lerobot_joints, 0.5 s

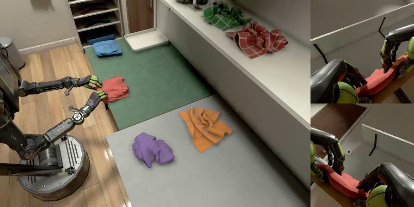R joints 0 9 -19 96 -62 12 72, 522 -47 816, 75 43 -50, 44 25 86, 11, tips 15 32 125, 21 57 127, 4 59 126, -13 61 122, -28 63 109. L joints -1 4 -14 95 -73 17 79, 521 41 815, 74 -45 -50, -44 25 -86, 18, tips 15 -29 124, 21 -62 126, 4 -62 126, -12 -63 121, -28 -63 109. Torso joints 386. Base. Camera 438 -1016 1803, 28 59 -76, 90 -43 0
{"right_j1.pos": 0.2, "right_j2.pos": 9.3, "right_j3.pos": -18.5, "right_j4.pos": 95.8, "right_j5.pos": -61.6, "right_j6.pos": 11.5, "right_j7.pos": 71.6, "right_grip.pos": 12, "right_thumb_x.pos": 15.3, "right_thumb_y.pos": 31.7, "right_thumb_z.pos": 124.7, "right_index_x.pos": 21.4, "right_index_y.pos": 57.0, "right_index_z.pos": 126.5, "right_middle_x.pos": 4.3, "right_middle_y.pos": 58.9, "right_middle_z.pos": 125.9, "right_ring_x.pos": -12.5, "right_ring_y.pos": 61.4, "right_ring_z.pos": 121.8, "right_little_x.pos": -27.9, "right_little_y.pos": 62.8, "right_little_z.pos": 109.2, "left_j1.pos": -1.1, "left_j2.pos": 3.9, "left_j3.pos": -13.6, "left_j4.pos": 95.1, "left_j5.pos": -73.2, "left_j6.pos": 17.1, "left_j7.pos": 78.8, "left_grip.pos": 19, "left_thumb_x.pos": 15.3, "left_thumb_y.pos": -29.5, "left_thumb_z.pos": 124.4, "left_index_x.pos": 20.8, "left_index_y.pos": -62.5, "left_index_z.pos": 125.7, "left_middle_x.pos": 3.7, "left_middle_y.pos": -62.5, "left_middle_z.pos": 125.8, "left_ring_x.pos": -12.2, "left_ring_y.pos": -63.0, "left_ring_z.pos": 121.4, "left_little_x.pos": -28.1, "left_little_y.pos": -63.2, "left_little_z.pos": 109.4, "t1.pos": 386.2, "forward.pos": 0.0, "left.pos": 0.0, "turn_left.pos": 0.0}

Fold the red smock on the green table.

{"right_j1.pos": 0.2, "right_j2.pos": 9.3, "right_j3.pos": -18.5, "right_j4.pos": 95.8, "right_j5.pos": -61.6, "right_j6.pos": 11.5, "right_j7.pos": 71.6, "right_grip.pos": 0, "right_thumb_x.pos": 15.2, "right_thumb_y.pos": 40.5, "right_thumb_z.pos": 124.6, "right_index_x.pos": 21.0, "right_index_y.pos": 47.1, "right_index_z.pos": 124.9, "right_middle_x.pos": 4.2, "right_middle_y.pos": 47.6, "right_middle_z.pos": 125.4, "right_ring_x.pos": -12.6, "right_ring_y.pos": 50.7, "right_ring_z.pos": 121.6, "right_little_x.pos": -27.1, "right_little_y.pos": 52.6, "right_little_z.pos": 109.3, "left_j1.pos": -1.1, "left_j2.pos": 3.9, "left_j3.pos": -13.6, "left_j4.pos": 95.1, "left_j5.pos": -73.2, "left_j6.pos": 17.1, "left_j7.pos": 78.8, "left_grip.pos": 0, "left_thumb_x.pos": 15.5, "left_thumb_y.pos": -37.7, "left_thumb_z.pos": 124.4, "left_index_x.pos": 21.0, "left_index_y.pos": -50.0, "left_index_z.pos": 125.1, "left_middle_x.pos": 4.0, "left_middle_y.pos": -50.9, "left_middle_z.pos": 125.2, "left_ring_x.pos": -12.2, "left_ring_y.pos": -53.4, "left_ring_z.pos": 121.5, "left_little_x.pos": -27.5, "left_little_y.pos": -51.5, "left_little_z.pos": 109.4, "t1.pos": 386.2, "forward.pos": 0.0, "left.pos": 0.0, "turn_left.pos": 0.0}
